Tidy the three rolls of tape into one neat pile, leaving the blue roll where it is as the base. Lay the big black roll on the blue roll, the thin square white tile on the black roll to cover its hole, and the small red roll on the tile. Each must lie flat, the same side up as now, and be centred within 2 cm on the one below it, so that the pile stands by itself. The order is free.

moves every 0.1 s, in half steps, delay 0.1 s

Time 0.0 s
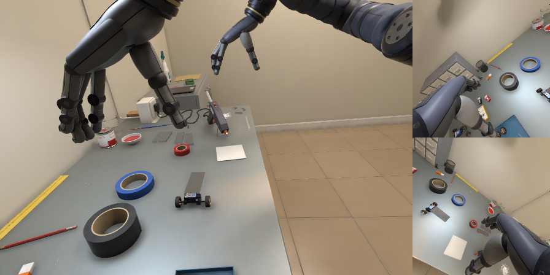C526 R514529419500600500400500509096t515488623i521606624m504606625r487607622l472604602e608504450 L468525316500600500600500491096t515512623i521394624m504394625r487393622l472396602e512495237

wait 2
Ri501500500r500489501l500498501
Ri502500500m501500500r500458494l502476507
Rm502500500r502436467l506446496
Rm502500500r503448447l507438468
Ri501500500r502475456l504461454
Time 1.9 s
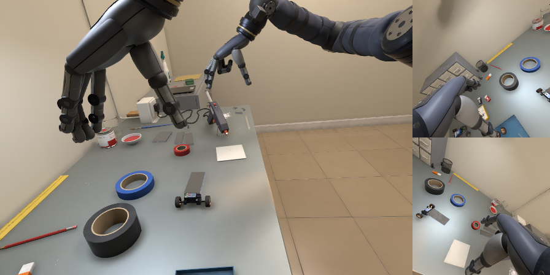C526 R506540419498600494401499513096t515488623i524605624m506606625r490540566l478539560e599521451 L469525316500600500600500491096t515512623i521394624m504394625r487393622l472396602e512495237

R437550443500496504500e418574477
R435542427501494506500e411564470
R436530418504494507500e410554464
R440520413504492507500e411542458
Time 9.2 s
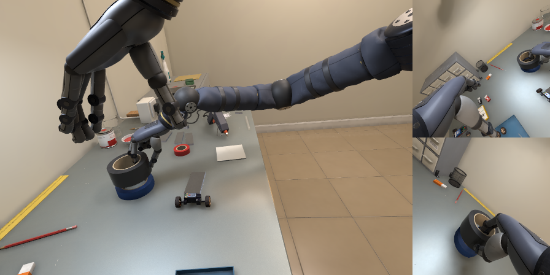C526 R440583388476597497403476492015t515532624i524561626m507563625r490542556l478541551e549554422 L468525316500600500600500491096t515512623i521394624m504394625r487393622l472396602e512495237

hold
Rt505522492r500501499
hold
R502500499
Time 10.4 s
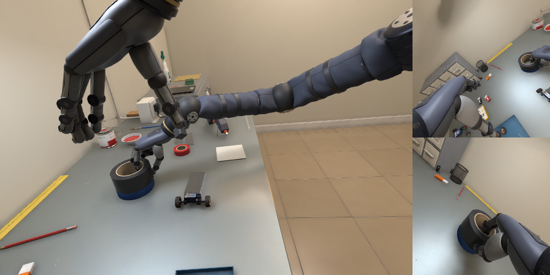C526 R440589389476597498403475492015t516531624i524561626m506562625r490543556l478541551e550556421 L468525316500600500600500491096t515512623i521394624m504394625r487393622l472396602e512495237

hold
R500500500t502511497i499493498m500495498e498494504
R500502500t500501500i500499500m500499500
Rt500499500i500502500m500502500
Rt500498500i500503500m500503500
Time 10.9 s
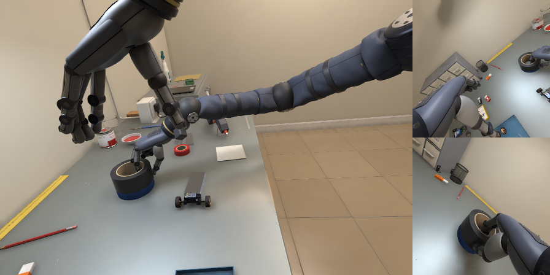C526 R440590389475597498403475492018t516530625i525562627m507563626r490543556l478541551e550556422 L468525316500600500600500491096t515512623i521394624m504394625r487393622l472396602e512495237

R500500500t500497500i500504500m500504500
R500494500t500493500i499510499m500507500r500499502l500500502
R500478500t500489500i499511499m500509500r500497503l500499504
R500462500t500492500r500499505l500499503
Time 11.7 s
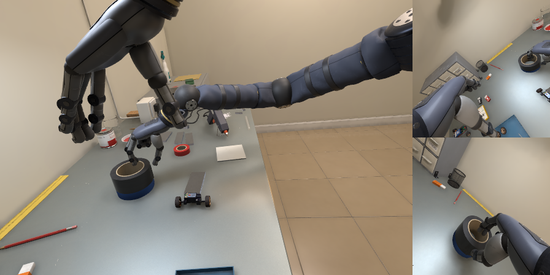C526 R440579388475597498404475492041t515519625i524575625m507574625r490541561l478539557e549552423 L468525316500600500600500491096t515512623i521394624m504394625r487393622l472396602e512495237

R500490500r500499503l500499502
R500496500
hold
hold
Rt499499500i500503500m499501500
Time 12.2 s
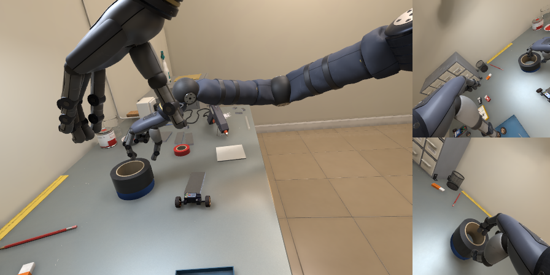C526 R440576388475597498403475492040t516519625i524574625m507574625r490540566l478539559e548551423 L468525316500600500600500491096t515512623i521394624m504394625r487393622l472396602e512495237

Rt499486501i500518499m499510500r500500504l501500502
Rt499467497i499536493m499525498r498509529l501500517
Rt500454487i498545486m499542490r495545548l497519540
Rt500459482i498538483m498545483r494576538l492561539
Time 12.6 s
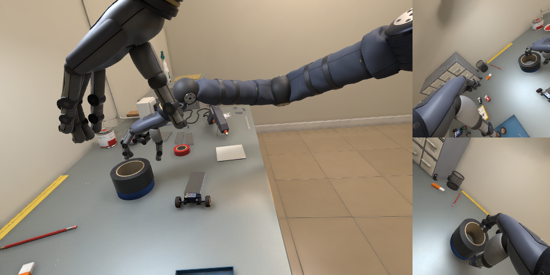C526 R440576388475597498403475492096t515489623i523608620m506599623r488548596l479539578e548551423 L468525316500600500600500491096t515512623i521394624m504394625r487393622l472396602e512495237

Rt498475485i498522487r496577511l490581511
Rt500490491m499515490r502545494l493564488
Rt501497496m500505497r504517493l499529482
Rr503510494l500509490
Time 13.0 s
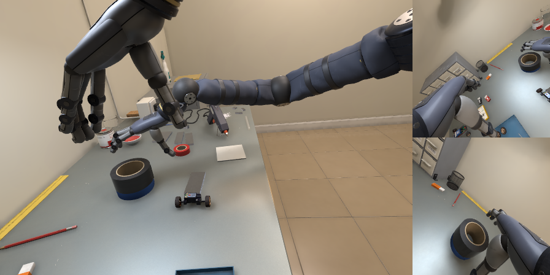C526 R440577388475597498403475492096t514464607i521629607m504630608r486623609l469620590e548551423 L468525316500600500600500491096t515512623i521394624m504394625r487393622l472396602e512495237

Rl500506494e497506495
R500498500e498524482
Rr500502499e498538471
Re497542464
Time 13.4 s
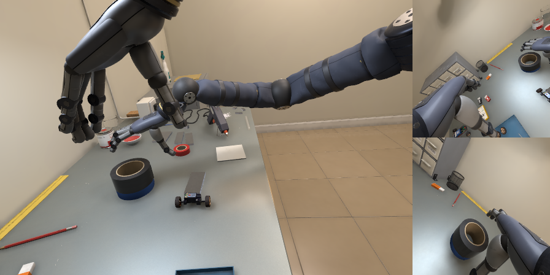C526 R440576388475597498403475492096t515464606i521630607m504631608r487631604l469625583e548556420 L468525316500600500600500491096t515512623i521394624m504394625r487393622l472396602e512495237

Re498542462
Re496540458
Re493538455
Re493534455
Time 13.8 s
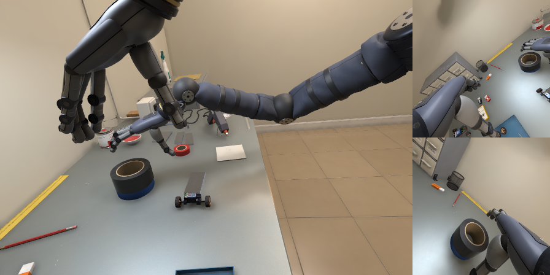C526 R440576388475597498403475492096t515464606i521630607m504631608r487631604l469625583e548562413 L468525316500600500600500491096t515512623i521394624m504394625r487393622l472396602e512495237

R500500500
hold
hold
hold
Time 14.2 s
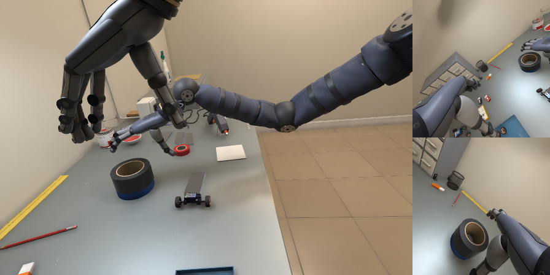C526 R440576389475597498403475492096t515464606i521630607m504631608r487631604l469625583e547567408 L468525316500600500600500491096t515512623i521394624m504394625r487393622l472396602e512495237

hold
R516502507501500497500t500503504i500496504m500495504r500496504l501497504e509508504
R535504519500500496500t500511509i500488510m500487510r500488510l503491510
R556506534500502493500t500511509r500488510
R574508544500502493500t500510507i500487509m500488509r500488509l502491509
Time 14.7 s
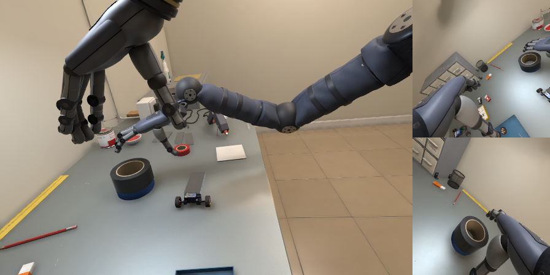C526 R444577390477597498403477492096t515467610i521626611m504626612r488627608l470622587e550568409 L468525316500600500600500491096t515512623i521394624m504394625r487393622l472396602e512495237

R585510547499502491500t500506504i500494504m500495504r500495504
R589512549501502490500t500504502i500495503m500495503r500494503l500496504
R590512551501502490500t500504502i500497502r500496502l500496503
R591512552500502488500t500502502i500499500m500499500
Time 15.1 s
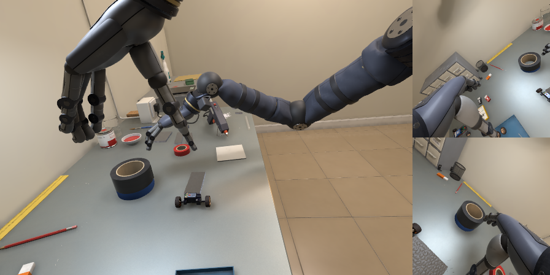C526 R461579401482598499402482494096t515478618i521614619m504615621r488616617l472613596e563571419 L468525316500600500600500491096t515512623i521394624m504394625r487393622l472396602e512495237

R591512552500504488500t500499499i500496502m500497501r500499501
R590512551498504489500t500495497i500499500m500499500
R590512551498502489500t500501500i500501499m500501500
R588512552501502490500t500508503i500498500m500499500
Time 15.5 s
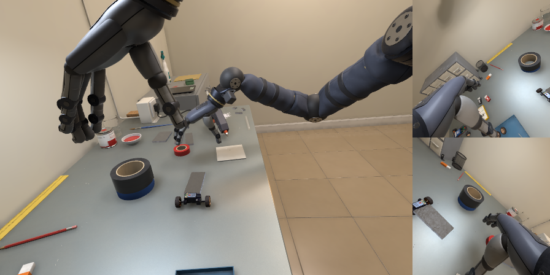C526 R481582412489599499401489496096t515479618i521611621m504612622r488613618l472610598e581570429 L468525316500600500600500491096t515512623i521394624m504394625r487393622l472396602e512495237

R584516549500502488500t500517505i500494502m500496501
R578522544500502488500t500519505i500491503m500494501e572488515
R561528535499502491500t500496499i500503500m500501500e559498501
R541530524t500495499i500506498m500502500
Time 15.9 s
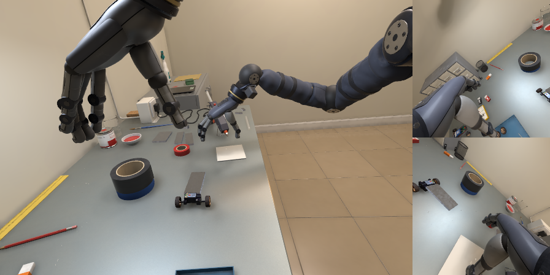C526 R499585423497600500400497498096t515492622i521606622m504609622r488613618l472610598e599566435 L469525316500600500600500491096t515512623i521394624m504394625r487393622l472396602e512495237

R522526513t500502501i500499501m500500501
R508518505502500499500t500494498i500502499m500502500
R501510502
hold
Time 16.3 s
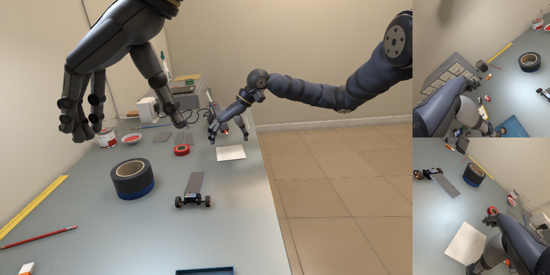C526 R505591426498600499400498498096t515491622i521608622m504610623r488613618l472610598e605567433 L469525316500600500600500491096t515512623i521394624m504394625r487393622l472396602e512495237

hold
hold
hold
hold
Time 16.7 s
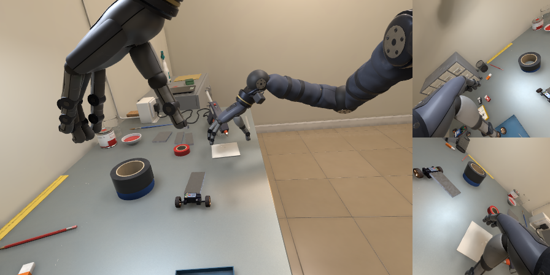C526 R505591426499600500400499498096t515482620i521612620m504612622r488613618l472610598e605567433 L468525316500600500600500491096t515512623i521394624m504394625r487393622l472396602e512495237

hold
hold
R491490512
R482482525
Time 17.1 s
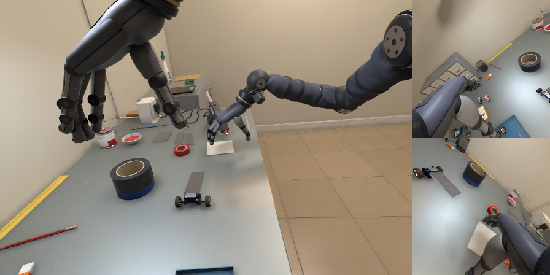C526 R505591426499600500400499498096t515482620i521612620m504612622r488613618l472610598e605567433 L468525316500600500600500491096t515512623i521394624m504394625r487393622l472396602e512495237

R475488532500502500500
R475500532
R483510522
R494514509
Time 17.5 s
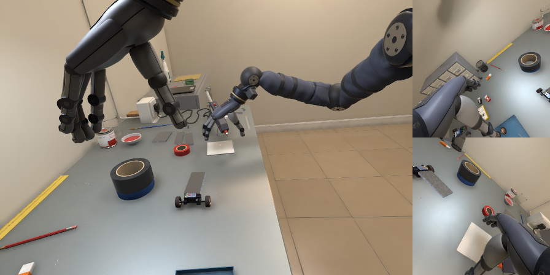C526 R500589432499600500400499499096t515482620i521612620m504612622r488613618l472610598e601565435 L468525316500600500600500491096t515512623i521394624m504394625r487393622l472396602e512495237

hold
R502502499
hold
hold
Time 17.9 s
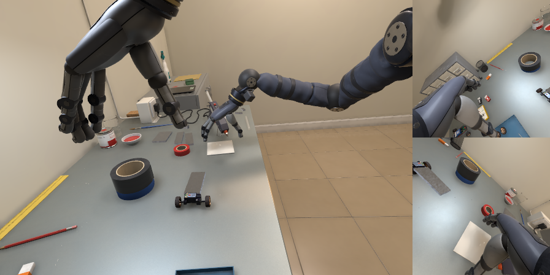C526 R499591434499600500400499499096t515482620i521612620m504612622r488613618l472610598e600566435 L468525316500600500600500491096t515512623i521394624m504394625r487393622l472396602e512495237

R494490509
R489482516500502500500
R486490520
R488504519500502500500
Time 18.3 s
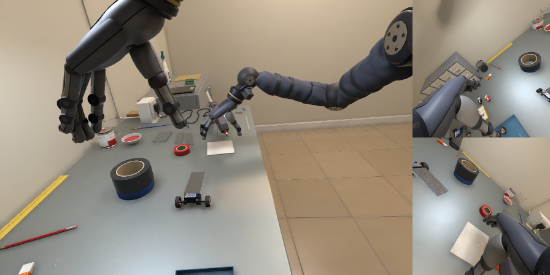C526 R498589435499600500400499500096t515482620i521612620m504612622r488613618l472610598e599565436 L468525316500600500600500491096t515512623i521394624m504394625r487393622l472396602e512495237

R493512511
R498510504
R500506500
hold
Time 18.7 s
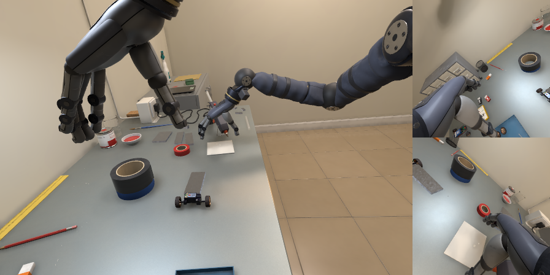C526 R496591438499600500400499501096t515482620i521612620m504612622r488613618l472610598e597565436 L468525316500600500600500491096t515512623i521394624m504394625r487393622l472396602e512495237

hold
hold
R500512500
R500526500
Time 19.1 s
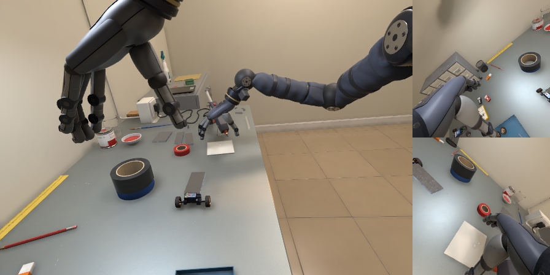C526 R496591438499600500400499501096t515482620i521612620m504612622r488613618l472610598e597565435 L468525316500600500600500491096t515512623i521394624m504394625r487393622l472396602e512495237

R502534499
R502536499
R500530500
R500520500
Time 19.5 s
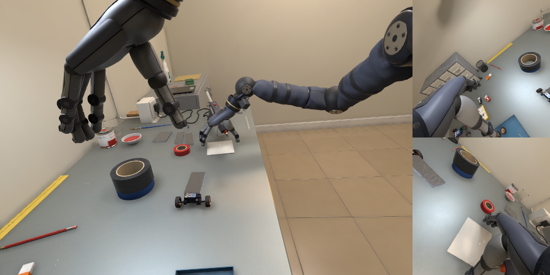C526 R497599438499600500400499501096t515482620i521612620m504612622r488613618l472610598e599568433 L468525316500600500600500491096t515512623i521394624m504394625r487393622l472396602e512495237

R500514500
R500512500
hold
R502504499
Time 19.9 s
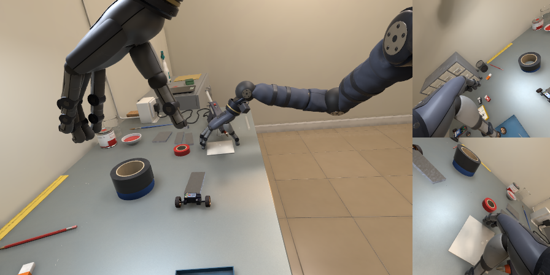C526 R496601438498600500400498501096t515482620i521612620m504613622r488613618l472610598e599568433 L469525316500600500600500491096t515512623i521394624m504394625r487393622l472396602e512495237

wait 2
R500500500t500504503i500497503m500495503r500495503l500496503
R500498500t500508504i500493504m500491503r500491503l500495503
R500498500t500504502i500499501m500498501r500494503l500495504
Rt500509502i500495501m500495501r500495501l500495503
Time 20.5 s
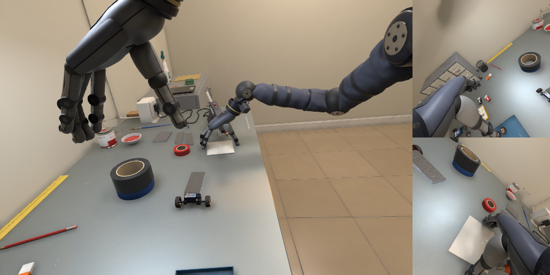C526 R496601438498600500400498501096t515484622i521610622m504611623r488608621l472607600e599568433 L469525316500600500600500491096t515512623i521394624m504394625r487393622l472396602e512495237

Rt500509502i500496501m500496501r500497500
hold
hold
hold
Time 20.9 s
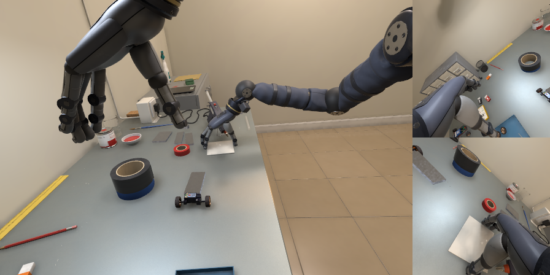C526 R496601438499600500400499501096t515491623i521604624m504607624r488603621l472602603e599568433 L469525316500600500600500491096t515512623i521394624m504394625r487393622l472396602e512495237

R500502500t500508502i500494502m500492501r500497500l500497502
Rr500493500l500495503
R500502500t500509502i500493502m500492501r500493500l500494503
Rt500507502i500495502m500496501
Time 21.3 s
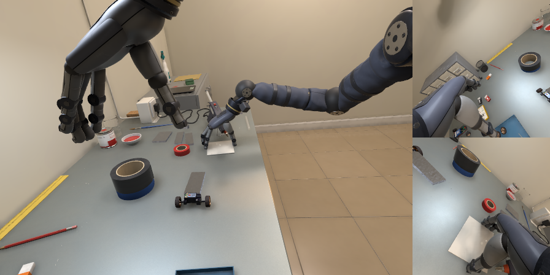C526 R496600438498600500400498501094t515494624i521602625m504603625r488597621l472598606e599568433 L469525316500600500600500491096t515512623i521394624m504394625r487393622l472396602e512495237

Rt500505501i500496501
Rt500504501m500497500
R502504499t500505501i500497501m500498500
R509508492t500502501i500501500m500499500
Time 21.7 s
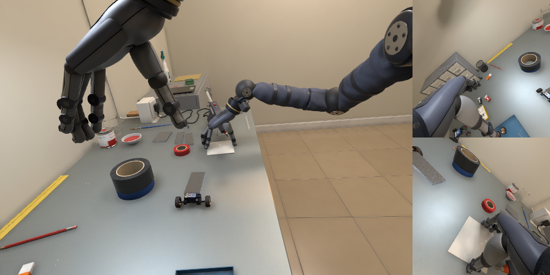C526 R496600438498600500400498501093t515493624i521600626m504601625r488595621l472596607e599568433 L469525316500600500600500491096t515512623i521394624m504394625r487393622l472396602e512495237

R520510483t500500501i500502499m500501500
R532508471
R541508463t501500500
R548508459
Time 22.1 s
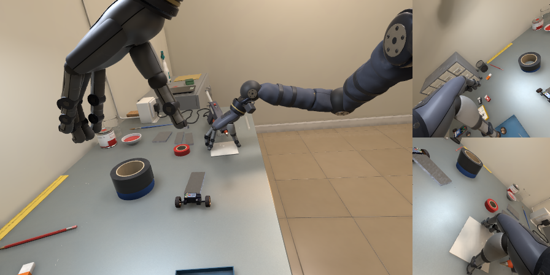C526 R501600434498600500400498501095t514492624i520602625m504603625r488595621l472596607e603569432 L469525316500600500600500491096t515512623i521394624m504394625r487393622l472396602e512495237

R551508457
R550508455499502498500
R549508454t502501500i501501500
R550508455
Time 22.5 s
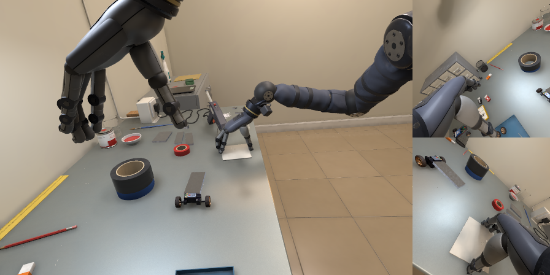C526 R511600425497600500400497502095t513492624i520602625m504603625r488595621l472596607e613570430 L469525316500600500600500491096t515512623i521394624m504394625r487393622l472396602e512495237

R550508455
R550508455t503501501i501500500
R548508459t503501501
R543506462i501499500
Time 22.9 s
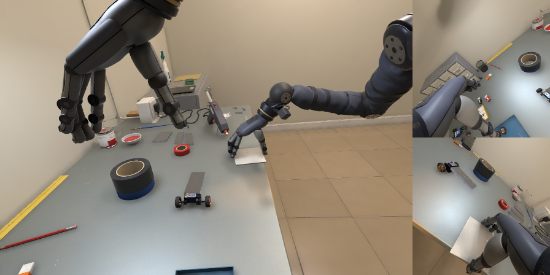C526 R521601416497600500400497502096t515492624i521604625m504604625r488596621l472596607e623571426 L469525316500600500600500491096t515512623i521394624m504394625r487393622l472396602e512495237

R535506469i500498500m501498501
R524506478t501502500
R517506485
Rm500497501r500501500
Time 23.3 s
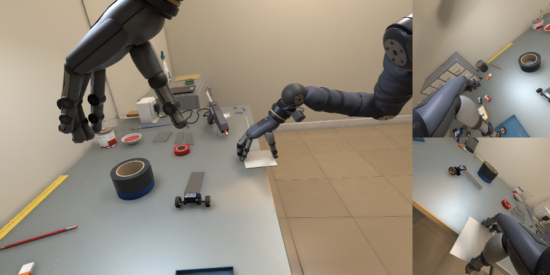C526 R528601410497600501400497502096t516492624i521602625m504604625r488595621l472596607e630572422 L469525316500600500600500491096t515512623i521394624m504394625r487393622l472396602e512495237

hold
Rt499503501
Rm500496501
Rt499499500i501504498m500500501r500504500l500504498
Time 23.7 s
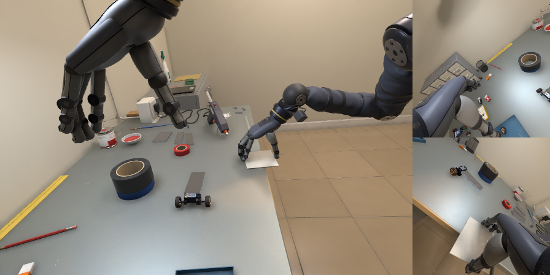C526 R528601410497600500400497502096t516492624i520602625m504604625r488596621l472596607e631572421 L469525316500600500600500491096t515512623i521394624m504394625r487393622l472396602e512495237

R503502498t499489495i501515491m500509496r500516497l500512494
R502498499t499487494i502519488m500510495r500516497l501513493
R500494500t499490495i501514491m500510495r500512497
R500486500t500497498i500501500m500503499l500506496
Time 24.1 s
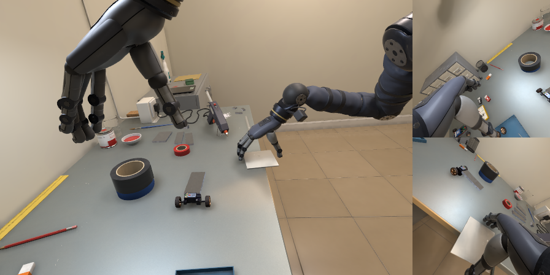C526 R528600410498600500400498502096t515482620i522616617m504612622r488611619l472607600e630572421 L468525316500600500600500491096t515512623i521394624m504394625r487393622l472396602e512495237

R502474499i499494505m500500501
R500464500t500502501i499498502m500496503r500496502l499494504
R505464504t500509505i500492504m500488504r500488504l500486508e489494509
R512466512t500510505i500487506m500486503
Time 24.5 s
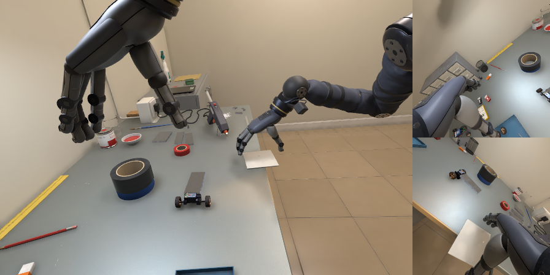C526 R529594410498600500400498502096t515482619i521615619m504612623r488611619l472607601e629571424 L468525316500600500600500491096t515512623i521394624m504394625r487393622l472396602e512495237

R529470529t500511504m500488502r500490502
R546474545t500511502i500490504m500489501r500488500l500499501
R548480544i500491501m500488500r500489500l500495502
R537486534t500503500i500487500m500488500r500489500l500487503
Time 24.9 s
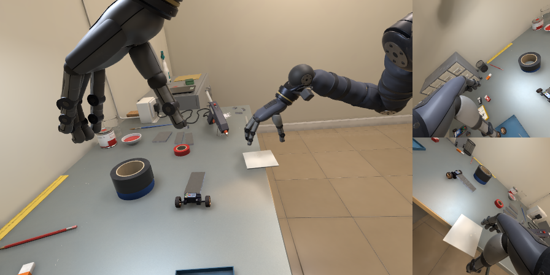C526 R536588417498600500400498502088t515496625i521601626m504596626r488595622l472597606e634568423 L468525316500600500600500491096t515512623i521394624m504394625r487393622l472396602e512495237

R522492521t500507500m500488500r500488500l500493503
R513494513t500511500i500489500m500488500r500488500l500489501
Ri500488500m500488500r500488500l500488500
Rt500510500i500488500m500488500r500488500l500489500
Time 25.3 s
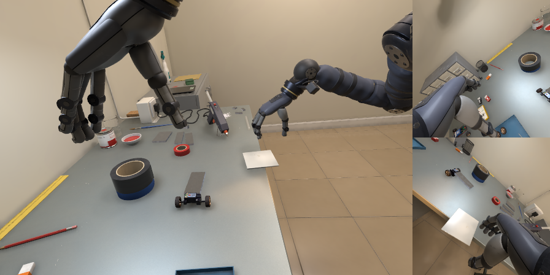C526 R540586421498600500400498502063t515505625i521586626m504580625r488581622l472583610e640567421 L468525316500600500600500491096t515512623i521394624m504394625r487393622l472396602e512495237

Rt500510500i500489500m500495500r500495500l500492499
R500500500t500510500i500490500m500495500r500495500
Rt500510500i500495500m500497500r500497500
Rt500500499i500499500m500498500l500499500
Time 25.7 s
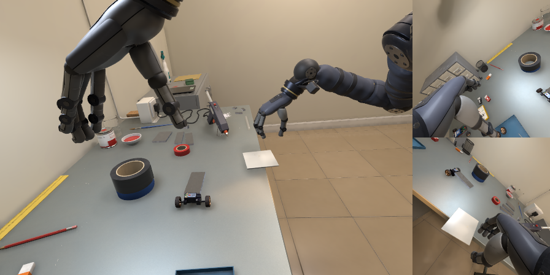C526 R540586421498600500400498502040t515517625i521572626m504572625r488572622l472573609e640567421 L468525316500600500600500491096t515512623i521394624m504394625r487393622l472396602e512495237

Rt500505499i500496499m500497499
Rt500504500i500498500m500499500
R500500500499502498500t500504500m500499500
R502502499495506499500t500507499i500497500m500498500
